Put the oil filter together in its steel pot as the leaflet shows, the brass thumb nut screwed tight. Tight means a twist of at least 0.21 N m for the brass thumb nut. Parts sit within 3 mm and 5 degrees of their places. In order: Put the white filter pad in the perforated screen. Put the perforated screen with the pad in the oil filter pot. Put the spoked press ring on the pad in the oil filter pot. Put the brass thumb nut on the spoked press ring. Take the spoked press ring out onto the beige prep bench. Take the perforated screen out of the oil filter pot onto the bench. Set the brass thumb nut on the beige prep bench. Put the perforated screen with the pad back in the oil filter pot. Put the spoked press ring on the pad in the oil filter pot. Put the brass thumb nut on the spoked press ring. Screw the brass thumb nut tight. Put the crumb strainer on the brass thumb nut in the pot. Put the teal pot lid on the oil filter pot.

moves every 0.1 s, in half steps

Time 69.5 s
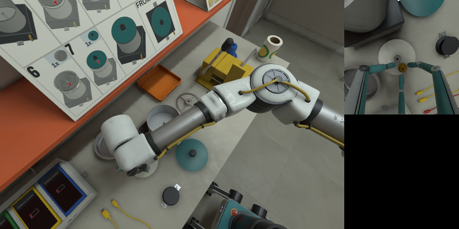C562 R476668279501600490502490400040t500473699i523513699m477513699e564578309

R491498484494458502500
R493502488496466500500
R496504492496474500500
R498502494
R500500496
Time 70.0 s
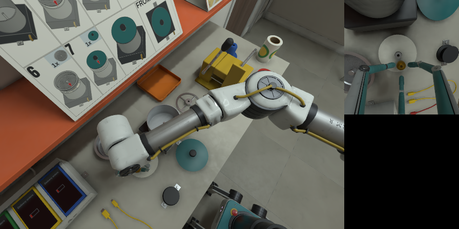C562 R475669278503599488522487403042t500473699i524514699m476513699e562581307

hold
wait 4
R502500498
hold
hold
R502508500
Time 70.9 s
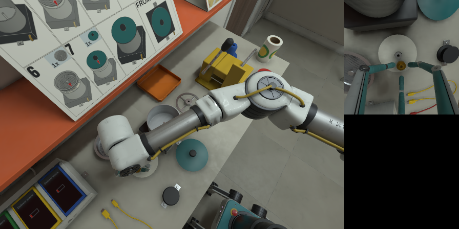C562 R475669278503599488522487403042t500473699i524514699m476513699e562581307

R504518502
R504524502
R504524500
R502516498
hold
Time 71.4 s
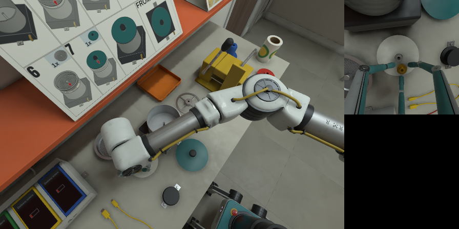C562 R476674278503599488522487403042t500473699i524514699m476513699e562584307

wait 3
R500500496
R498502494t500502500i498499500m502499500
Rt500504500i496498500m504498500
R500500496t500504500m504498500
Rt500504500i497498500m504498500
